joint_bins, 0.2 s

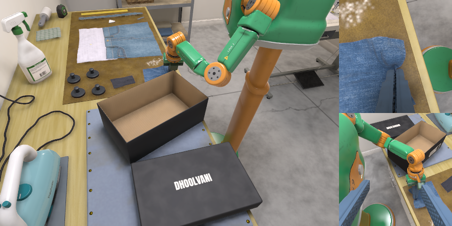R joints 92 55 -28 123 -44 91 9, 224 -65 388, 3 73 -68, 99 -12 -8, 80. L joints 25 28 -45 108 50 -84 149, 327 38 6, 7 -39 -92, -99 -15 -1, 2. Torso joints 862. Camera 311 821 583, 1 -68 -73, -100 -5 3

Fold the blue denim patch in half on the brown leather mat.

128 128 128 128 128 128 128 255 128 128 128 128 128 128 128 0 128
